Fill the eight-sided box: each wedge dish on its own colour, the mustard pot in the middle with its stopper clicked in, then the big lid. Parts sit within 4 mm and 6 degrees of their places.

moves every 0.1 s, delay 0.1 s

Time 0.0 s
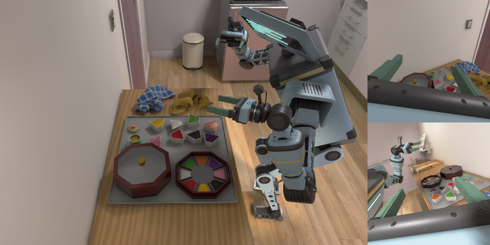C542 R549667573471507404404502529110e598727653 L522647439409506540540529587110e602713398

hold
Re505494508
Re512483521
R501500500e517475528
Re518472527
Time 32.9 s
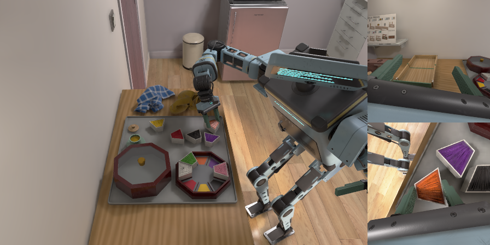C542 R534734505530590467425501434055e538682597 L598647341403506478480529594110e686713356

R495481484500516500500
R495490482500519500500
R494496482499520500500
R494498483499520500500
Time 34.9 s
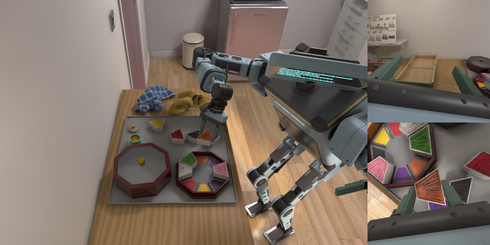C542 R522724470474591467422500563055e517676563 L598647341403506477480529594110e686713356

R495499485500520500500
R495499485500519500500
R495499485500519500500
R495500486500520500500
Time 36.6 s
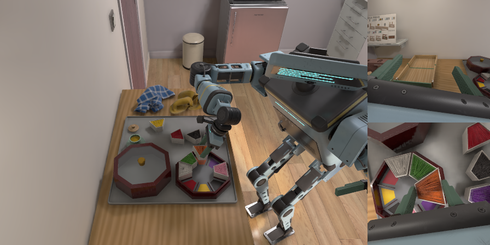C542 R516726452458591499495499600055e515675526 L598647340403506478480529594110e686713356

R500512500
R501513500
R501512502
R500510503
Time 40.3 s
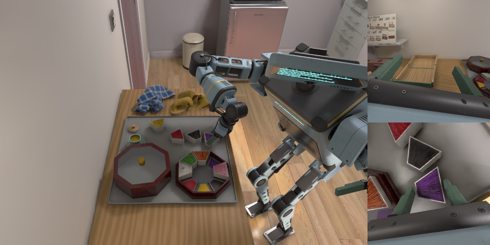C542 R528737483458590515532499595063e514670540 L598647341403506478480529594110e686713356

hold
hold
R500500500500500500488
hold
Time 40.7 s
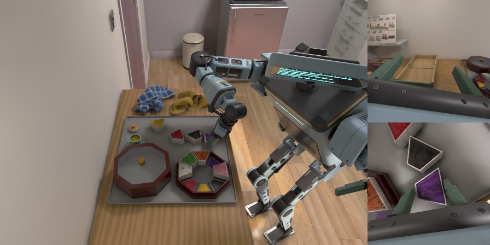C542 R528738483459590515532499595063e514671541 L598647341403506478480529594110e686713356

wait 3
R500500500500500500495
hold
hold
R500494500
R500487500
R500477497500501500500
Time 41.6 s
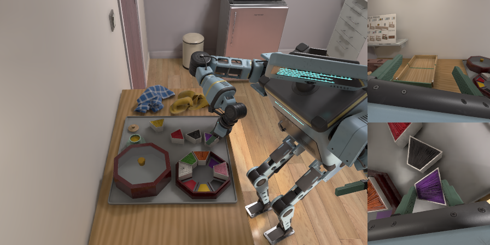C542 R528737483459590515532499595055e514670541 L598647340403506478480529594110e686713356

R501471492500503500500e503478494
R501474479500507500500e506470475
R501480466500511500500e507474460
R501488456500515500500e510476450
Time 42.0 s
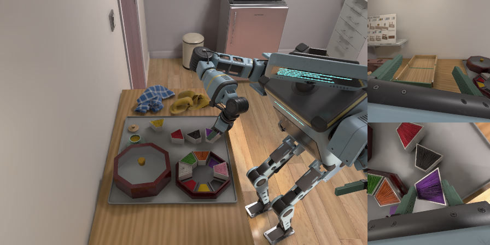C542 R528727479460590517536499593055e516662537 L598647341403506478480529594110e686713356

R501493452500516500500e512486446
R501498451500516501500e513496446
R501502454500516501500e517495449
R501504464499513501500e516494461
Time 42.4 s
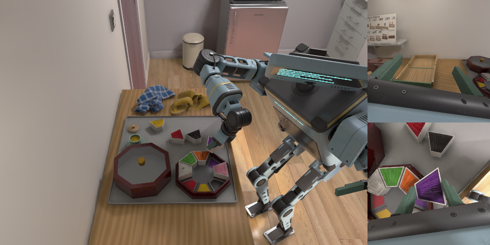C542 R528724462464590526554498584055e521656514 L598647340403506477480529594110e686713356

R501503475499508500500e511498475
R500502488e505501488
R500501497500501500500e501502497
hold
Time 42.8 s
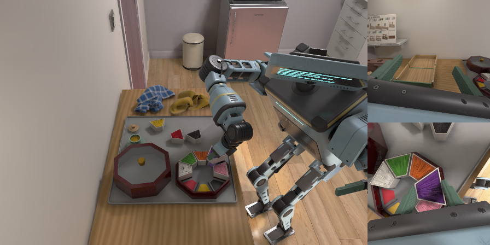C542 R529725448468589531567498574055e526655502 L598647340403506477480529594110e686713356

hold
R499503500
R499508500
R500512500
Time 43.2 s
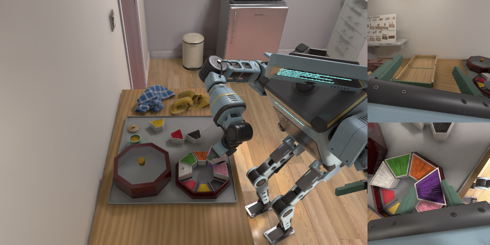C542 R529726448468589531568499574055e526655502 L598647341403506478480529594110e686713356

R501513500
R501512501
R502510502
R501508502
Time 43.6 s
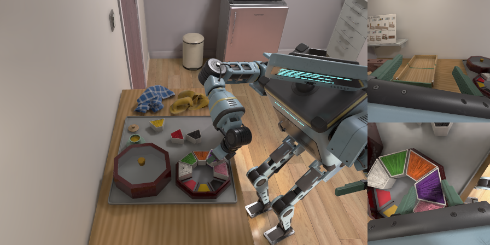C542 R529731448468589531568499574055e525658501 L598647340403506478480529594110e686713356

R501507501
R500506500
R500504499
R500502500
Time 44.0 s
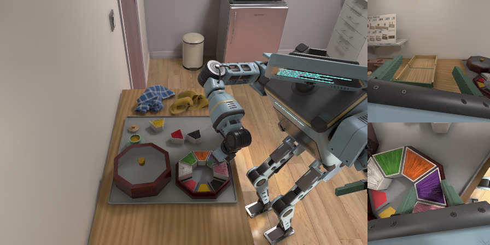C542 R529735448468589531568499574055e525660501 L598647341403506478480529594110e686713356

hold
hold
hold
R500500500500500500510
R500500500500500500508
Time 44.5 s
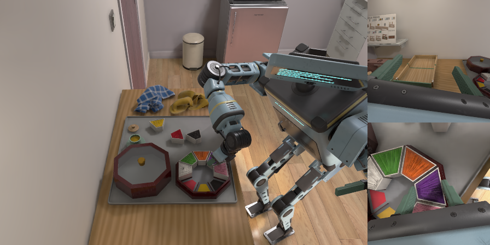C542 R529735448468589531568499574055e525661501 L598647341403506478480529594110e686713356

hold
hold
R500497500
R500490500
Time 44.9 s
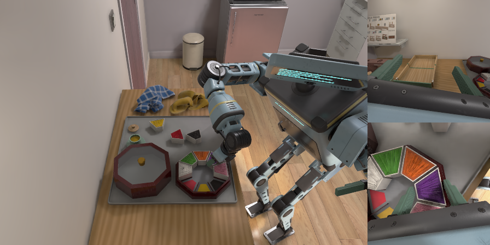C542 R529735448468589531568499574063e525661501 L598647341403506478480529594110e686713356

R495484504499498499500
R488480510498495498500
R478482519497490497500
R469489527496486495500
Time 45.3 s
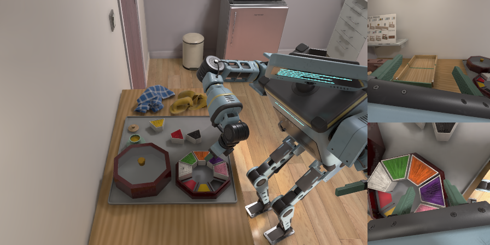C542 R526728451468591528564499577063e524657506 L598647340403506478480529594110e686713356

R463495533496483494500
R461497535496482493500e489502560
R462498534496482493500e494503557
R462499534497482493500
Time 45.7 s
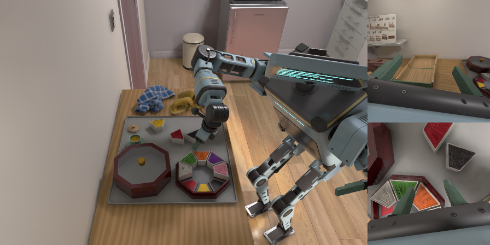C542 R510726465472595514543499590063e518657529 L598647341403506478480529594110e686713356

R462501535498482492500
R462502535498482492500
R462503536498482492500
R463503535499481493500
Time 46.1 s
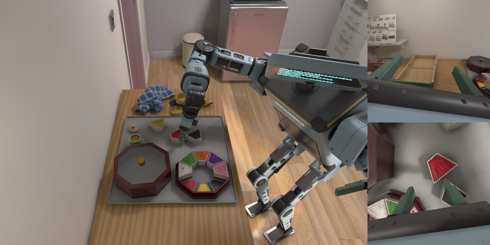C542 R493726479481598504517499599063e517661550 L598647341403506478480529594110e686713356

R462504535499481493500e505508525
R463506536500482492500
R463506536501482492500
R463507536501482493500
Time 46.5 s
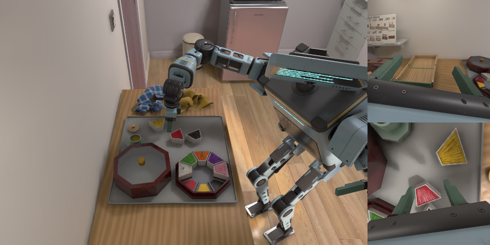C542 R477728494492600500491500600063e518665562 L598647341403506478480529594110e686713356

R468506531501484494500
R477505523501488495500
R487504514501493497500
hold
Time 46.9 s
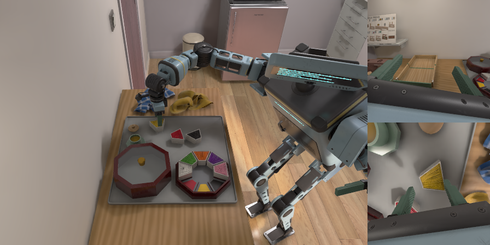C542 R465731506501600500471500596063e518670562 L598647341403506478480529594110e686713356

R499500501
hold
hold
R500506500
R501512501500499500500
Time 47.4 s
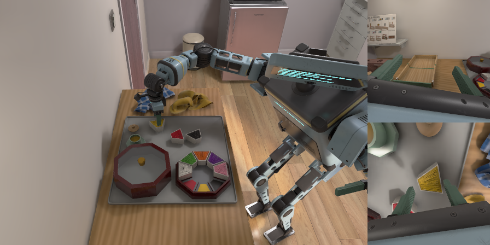C542 R464731507501600500470500595063e517670562 L598647341403506478480529594110e686713356

R501516502
R500517501
R500514500
R500509500
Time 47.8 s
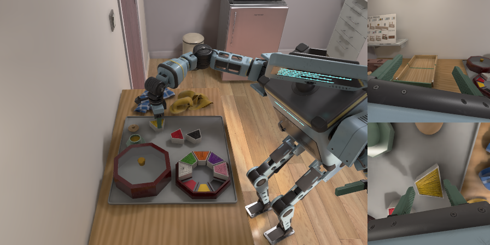C542 R464737507501600500469500595063e517673562 L598647341403506478480529594110e686713356

hold
hold
R500500500500500500488
hold
